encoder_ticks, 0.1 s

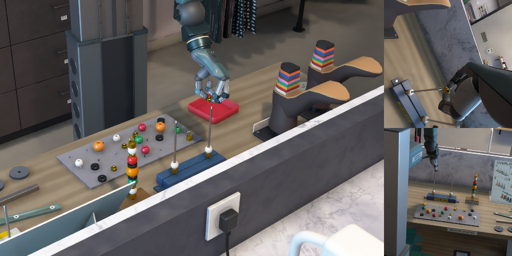R joints 3 62 103 -27 -31, 627 -33 200, 12 -32 -94, 93 37 0, 4, tips 18 33 106, 18 60 108, 6 44 66. Torso joints 936. Base. Camera 1838 -828 1048, -72 44 -54, 50 86 4
2081,2757,3225,1740,1690,4,18,33,106,18,60,108,6,44,66,936,0,0,2048

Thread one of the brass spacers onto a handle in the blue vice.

2074,2764,3208,1749,1694,2,18,34,105,18,57,106,6,45,65,936,0,0,2048
